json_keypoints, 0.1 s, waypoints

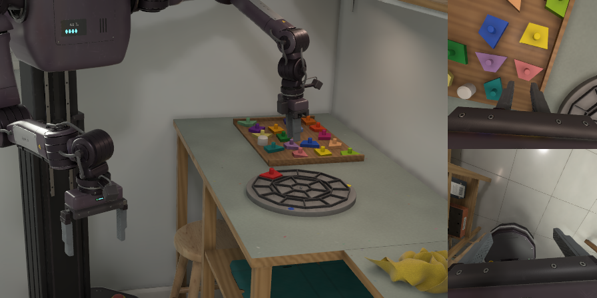R 480 -168 810, 0 0 -100, 0 -100 0, 110. L 275 598 853, 3 9 -100, 96 -27 0, 29. Base. Camera 1632 -748 1465, -74 59 -33, 61 79 3
{"right": {"points": [480.5, -167.4, 930.3, 480.3, -102.7, 810.2, 480.4, -232.7, 810.5]}, "left": {"points": [271.5, 586.7, 972.9, 298.1, 591.0, 853.5, 251.3, 604.1, 853.4]}, "base": [0.0, 0.0, 0.000]}

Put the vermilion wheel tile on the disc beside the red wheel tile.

{"right": {"points": [480.5, -167.0, 931.0, 480.4, -102.2, 810.9, 480.4, -232.2, 811.1]}, "left": {"points": [240.2, 635.7, 973.2, 267.2, 640.8, 853.9, 220.4, 654.1, 853.8]}, "base": [-0.3, 0.4, -0.001]}
